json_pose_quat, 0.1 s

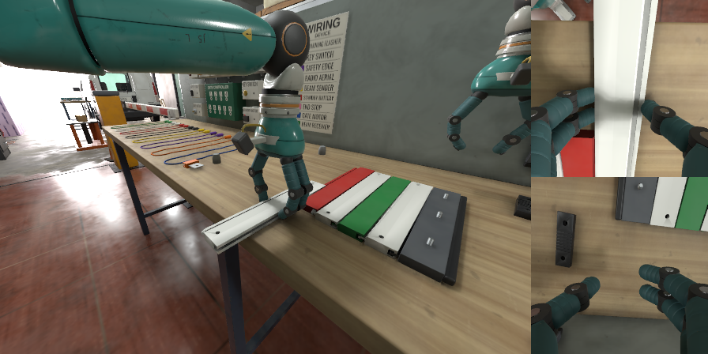R 568 -424 963, 0 1 -100, 60 80 1, 39, tips 0 -29 146, 12 27 146, -12 28 147. L 492 -18 877, -2 2 -100, 73 68 0, 42, tips 0 30 145, 12 -29 146, -12 -30 146. Base. Head 0 24. Camera 200 0 1055, 91 0 -41, 0 -100 0
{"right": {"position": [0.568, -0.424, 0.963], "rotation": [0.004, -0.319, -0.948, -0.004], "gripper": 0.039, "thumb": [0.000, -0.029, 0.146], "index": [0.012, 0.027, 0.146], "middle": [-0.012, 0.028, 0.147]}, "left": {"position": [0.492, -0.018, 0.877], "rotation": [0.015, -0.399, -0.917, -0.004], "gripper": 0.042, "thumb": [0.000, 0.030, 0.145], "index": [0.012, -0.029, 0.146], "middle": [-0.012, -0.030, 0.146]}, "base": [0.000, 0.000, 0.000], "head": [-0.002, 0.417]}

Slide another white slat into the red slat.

{"right": {"position": [0.568, -0.425, 0.963], "gripper": 0.040, "index": [0.012, 0.028, 0.146]}, "left": {"position": [0.492, -0.018, 0.879], "rotation": [0.015, -0.400, -0.917, -0.003], "gripper": 0.029, "thumb": [0.000, 0.027, 0.144], "index": [0.012, -0.027, 0.145], "middle": [-0.012, -0.028, 0.145]}, "head": [-0.005, 0.417]}
